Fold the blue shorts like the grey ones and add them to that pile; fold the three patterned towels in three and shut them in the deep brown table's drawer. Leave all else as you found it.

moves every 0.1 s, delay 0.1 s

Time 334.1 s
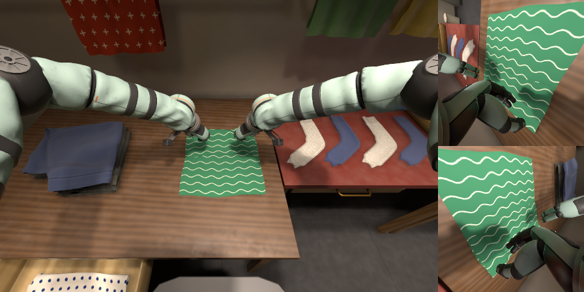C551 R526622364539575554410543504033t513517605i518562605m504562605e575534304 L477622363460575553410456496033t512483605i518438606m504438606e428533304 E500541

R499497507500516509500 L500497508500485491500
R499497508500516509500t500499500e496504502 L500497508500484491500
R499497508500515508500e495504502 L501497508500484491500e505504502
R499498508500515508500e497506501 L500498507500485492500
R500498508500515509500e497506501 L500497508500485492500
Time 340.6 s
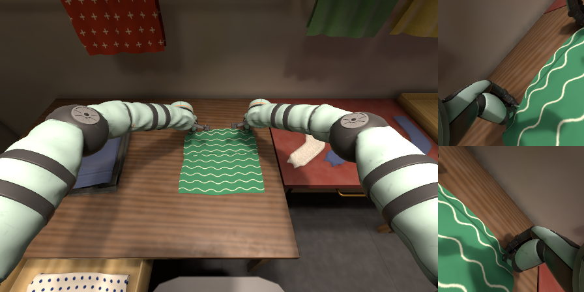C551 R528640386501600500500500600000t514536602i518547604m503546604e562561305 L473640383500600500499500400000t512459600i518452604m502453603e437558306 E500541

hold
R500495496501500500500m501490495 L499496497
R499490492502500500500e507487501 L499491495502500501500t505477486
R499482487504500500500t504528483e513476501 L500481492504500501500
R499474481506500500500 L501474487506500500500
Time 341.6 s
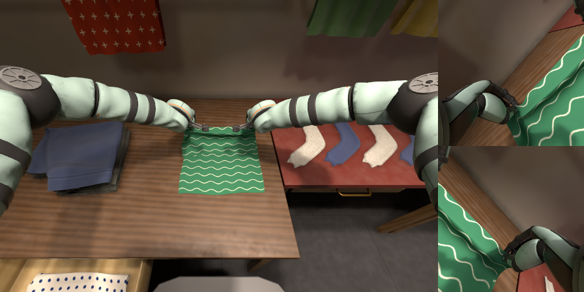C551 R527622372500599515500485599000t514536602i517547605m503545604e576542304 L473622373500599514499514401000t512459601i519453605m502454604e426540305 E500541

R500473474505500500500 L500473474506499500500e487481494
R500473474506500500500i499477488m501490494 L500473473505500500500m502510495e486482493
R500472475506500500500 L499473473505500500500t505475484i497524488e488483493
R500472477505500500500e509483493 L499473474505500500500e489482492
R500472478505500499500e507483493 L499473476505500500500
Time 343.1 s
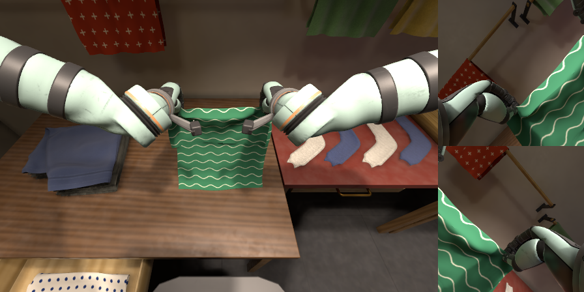C551 R527574343500590544500456590000t514536602i517547605m506545604e594514289 L473574343500590543500543410000t512460601i519453605m504454604e409509289 E500541

R500467491504500499500 L500467491504499500500
R500471493503500499500 L500471492503499501500
R500477495503500500500 L500477494503500501500
R500482496 L500482496
R500489497501500500500 L500489498501500500500
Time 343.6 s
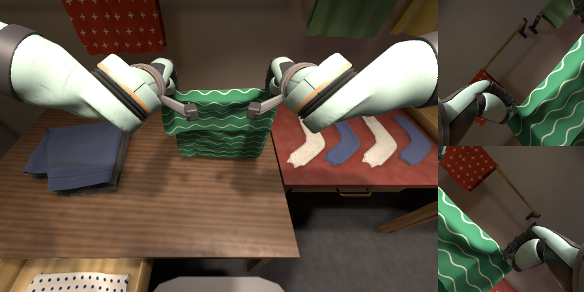C551 R527559340500587549500451587000t514536602i517547605m506545604e596506283 L473559339500587549500549413000t512460601i519453605m504454604e407501282 E500541

R500495498 L500495499
hold
hold
hold
hold
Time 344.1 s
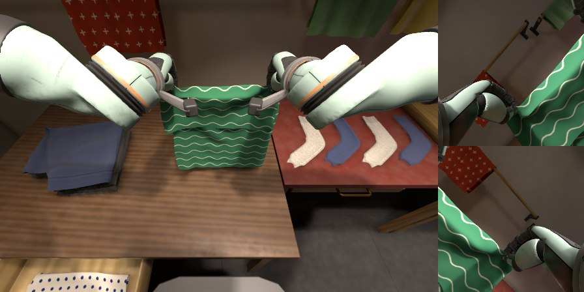C551 R528557340500587550500450587000t514536602i517547605m506545604e597505282 L473557339500587549500549413000t512460601i519453605m504454604e406500281 E500541

B495500500
B486500500
B476500500
B467499500
R499496494 B457499500
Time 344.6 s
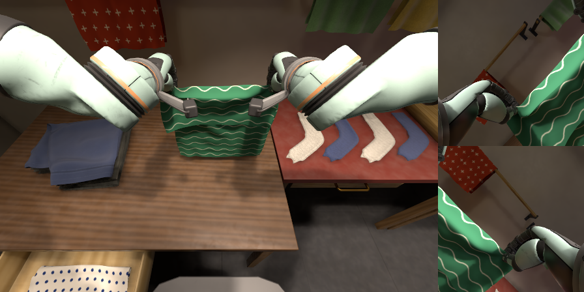C551 R528557338500587549500451587000t514536602i517547605m506545604e597505281 L473557338500587549500549413000t512460601i519453605m504454604e406500281 E500541

B449499500
R500498498 B443499500
B439499500
B436499500
B434499500
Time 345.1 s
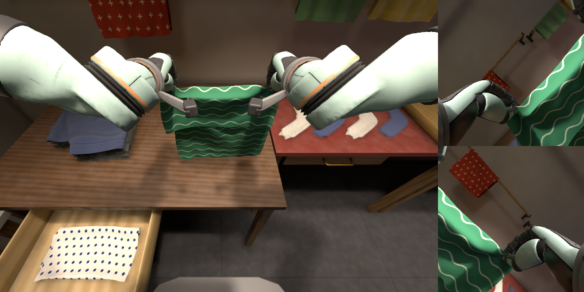C551 R527557339500587550500450587000t514536602i517547605m506545604e596505285 L473557339500587549500549413000t512460601i519453605m504454604e406500284 E500541

B434499500
B436499500
B440499500
B445499500
B451499500
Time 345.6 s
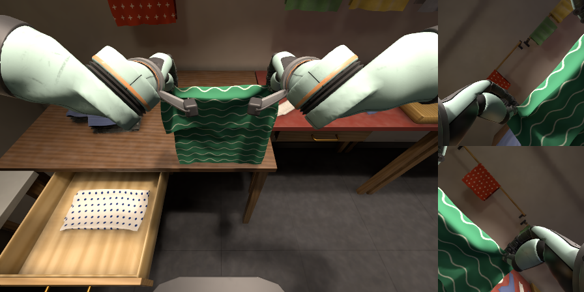C551 R527557340500587550500450587000t514536602i517547605m506545604e596505286 L473557340500587550500550413000t512460601i519453605m504454604e406501285 E500541

B460499500
B469500500
B479500500
B489500500
B497503500
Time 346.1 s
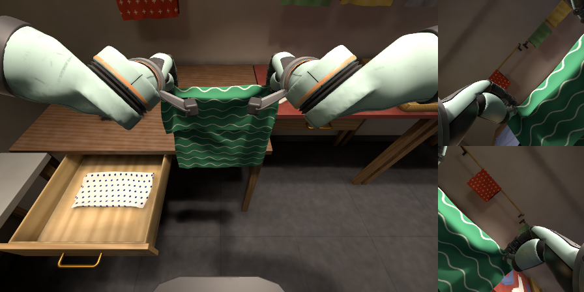C550 R527557341500587550500450587000t514536602i517547605m506545604e596506284 L473557340500587550500550413000t512460601i519453605m504454604e406501284 E500541

B498509501
B495518502
B491528503
L493496493501500499500 B489537504
B486545505
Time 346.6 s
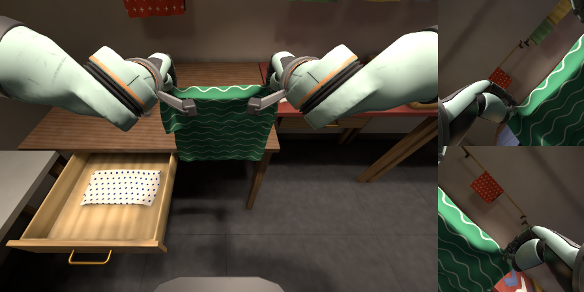C551 R527557339500587550500450587000t514536602i517547605m506545604e597505282 L472557339499587549499549413000t512460601i519453605m504454604e406500281 E500541

B484551505
B483556505
L501499500 B482560506
B480563507
B480564507
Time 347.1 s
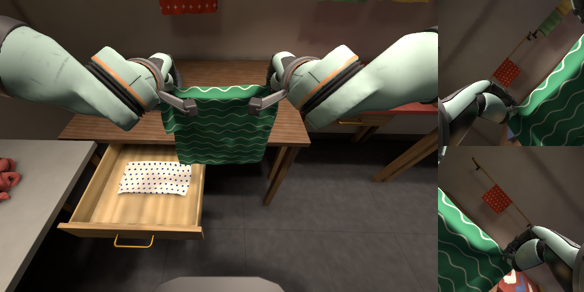C551 R527557340500587550500450587000t514536602i517547605m506545604e600505282 L473557339500587549500549413000t512460601i519453605m504454604e409500282 E500541

B480564506
B480562506
B481559506
B483554506
B485548505
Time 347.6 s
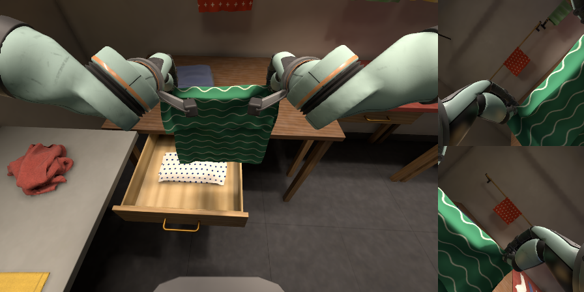C551 R528557340501587550500450587000t514536602i517547605m506545604e600505283 L473557339500587550500550413000t512460601i519453605m504454604e410501283 E500541

B487541504
B490533504
B493524503
B495515501
B498506500
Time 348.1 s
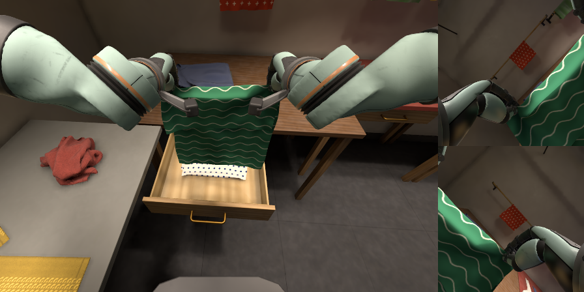C551 R528557340501587550500450587000t514536602i517547605m506545604e599505283 L474557340500587550500550413000t512460601i519453605m504454604e409500282 E500541

hold
hold
hold
hold
hold
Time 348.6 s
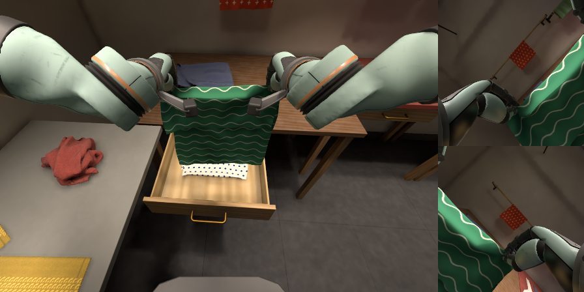C551 R527557340500587550500450587000t514536602i517547605m506545604e596505282 L473557339500587549500549413000t512460601i519453605m504454604e406500281 E500541

E500502
E500513
E500527
E500532
hold
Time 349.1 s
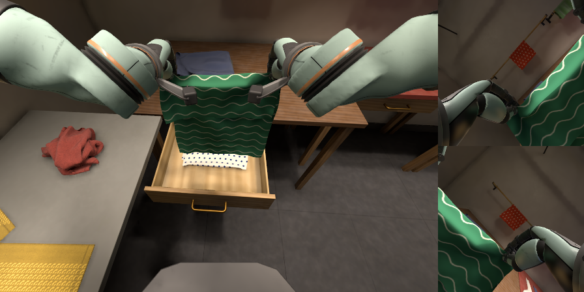C555 R527556341500587550500450587000t514536602i517547605m506545604e596504283 L473556340500587550500550413000t512460601i519453605m504454604e406499282 E500545

hold
hold
hold
hold
hold
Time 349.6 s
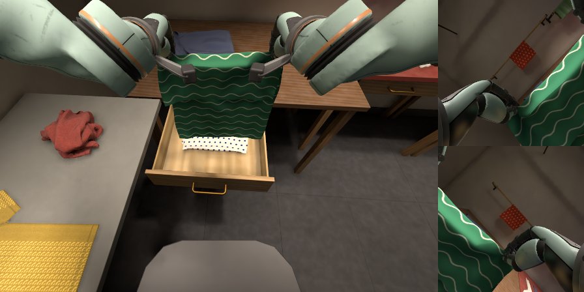C558 R527555342500587550500450587000t514536602i517547605m506545604e597503284 L473555341500587550500550413000t512460601i519453605m504454604e406498283 E500549

hold
hold
hold
hold
hold
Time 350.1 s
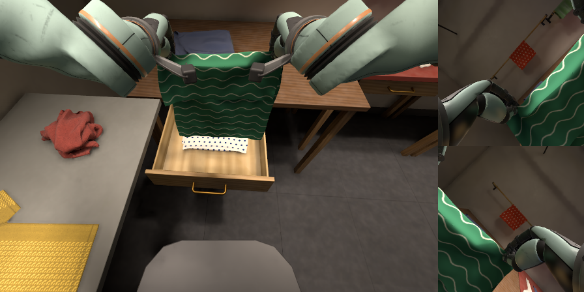C558 R527555342500587550500450587000t514536602i517547605m506545604e597503284 L473555341500587550500550413000t512460601i519453605m504454604e406498283 E500549

hold
hold
hold
hold
hold
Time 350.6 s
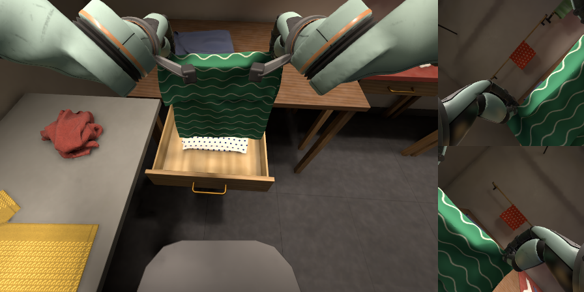C558 R527555342500587550500450587000t514536602i517547605m506545604e596503284 L473555341500587550500550413000t512460601i519453605m504454604e406498283 E500549

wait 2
R500499499 L500499499
R499503498 L499503499
R497508498 L497508499500501500500
R495513498499501500500 L496513499499501500500
R494518497498502500500 L494518500499501500500
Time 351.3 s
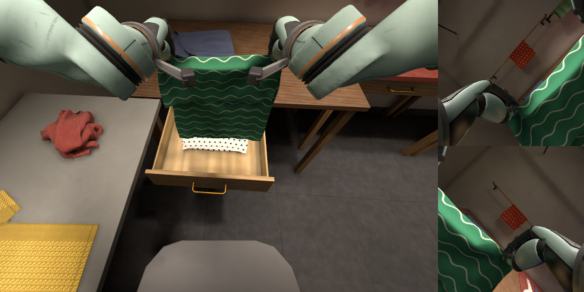C558 R527557341500587550500450587000t514536602i517547605m506545604e596504285 L473557341500587549499549413000t512460601i519453605m504454604e405500284 E500549

R494520497 L493520500499501500500
R493520497499501500500 L494520500499501500500
R493520496499501500500 L494520499499502500500
R494520496499502500500 L494520499499502500500
R494520497e486508512 L494520500499501500500e496510505
